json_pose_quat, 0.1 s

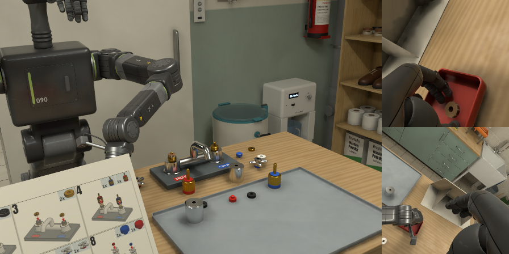R 435 38 1341, 0 0 -100, 100 0 0, 96, tips 15 -12 123, 21 106 124, 4 106 125, -13 107 122, -28 104 102. L 624 10 868, 0 0 -100, -78 63 0, 35, tips 15 -21 124, 24 -72 125, 7 -69 125, -10 -40 63, -21 -39 57. Camera 1453 -177 1402, -84 43 -34, 46 88 -4
{"right": {"position": [0.435, 0.038, 1.341], "rotation": [0.002, 0.707, 0.707, 0.000], "gripper": 0.096, "thumb": [0.015, -0.012, 0.123], "index": [0.021, 0.106, 0.124], "middle": [0.004, 0.106, 0.125], "ring": [-0.013, 0.107, 0.122], "little": [-0.028, 0.104, 0.102]}, "left": {"position": [0.624, 0.010, 0.868], "rotation": [0.002, -0.433, 0.901, 0.001], "gripper": 0.035, "thumb": [0.015, -0.021, 0.124], "index": [0.024, -0.072, 0.125], "middle": [0.007, -0.069, 0.125], "ring": [-0.010, -0.040, 0.063], "little": [-0.021, -0.039, 0.057]}}

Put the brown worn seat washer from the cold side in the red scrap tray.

{"right": {"position": [0.436, 0.038, 1.341], "rotation": [0.003, 0.707, 0.707, 0.000]}, "left": {"position": [0.623, 0.011, 0.878], "rotation": [0.002, -0.435, 0.901, 0.002], "gripper": 0.019, "thumb": [0.016, -0.035, 0.122], "index": [0.023, -0.067, 0.125], "middle": [0.006, -0.063, 0.124], "ring": [-0.010, -0.040, 0.064], "little": [-0.021, -0.040, 0.058]}}
